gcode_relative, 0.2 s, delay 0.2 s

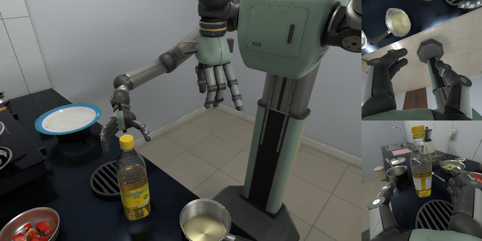R 644 -193 180, 48 86 -17, 88 -48 0, 118, tips 0 -69 145, 23 67 147, 0 67 147, -23 67 147. L 515 34 375, -3 -2 -100, -42 -91 3, 60, tips 0 40 145, 23 -38 146, 0 -38 146, -23 -102 129. Camera 954 376 625, -60 -61 -51, -71 70 -1

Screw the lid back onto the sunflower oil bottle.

M2
